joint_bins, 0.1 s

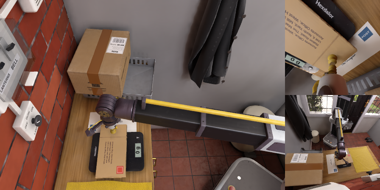R joints -34 92 181 200 0 -93 -64, 767 475 903, 0 0 -100, 99 13 0, 0. Torso joints 559. Camera 385 692 1706, 42 -44 -79, -72 -69 0

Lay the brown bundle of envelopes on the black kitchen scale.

128 127 128 128 128 129 128 0 128
